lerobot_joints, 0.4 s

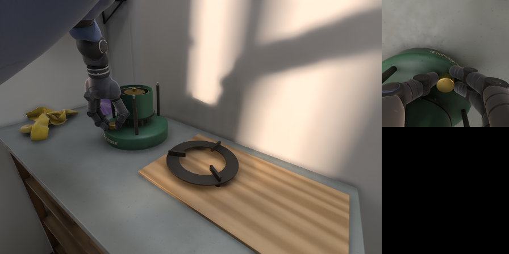R joints 126 -2 -111 107 -57 20 86, 624 236 923, 13 6 -99, -40 92 1, 22, tips 0 -23 176, 15 16 178, -15 26 178. Torso joints 530. Camera 266 -331 1239, 75 48 -45, 56 -82 6
{"j1.pos": 125.6, "j2.pos": -1.6, "j3.pos": -111.5, "j4.pos": 106.6, "j5.pos": -57.1, "j6.pos": 19.7, "j7.pos": 86.1, "grip.pos": 14, "thumb_x.pos": 0.0, "thumb_y.pos": -23.5, "thumb_z.pos": 176.0, "index_x.pos": 15.2, "index_y.pos": 16.2, "index_z.pos": 177.6, "middle_x.pos": -15.2, "middle_y.pos": 25.9, "middle_z.pos": 178.3, "t1.pos": 529.7}

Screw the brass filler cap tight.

{"j1.pos": 123.9, "j2.pos": -4.8, "j3.pos": -108.9, "j4.pos": 103.2, "j5.pos": -64.9, "j6.pos": 20.7, "j7.pos": 118.2, "grip.pos": 2, "thumb_x.pos": 0.0, "thumb_y.pos": -13.7, "thumb_z.pos": 173.1, "index_x.pos": 15.2, "index_y.pos": 9.2, "index_z.pos": 175.1, "middle_x.pos": -15.2, "middle_y.pos": 18.1, "middle_z.pos": 175.3, "t1.pos": 529.5}
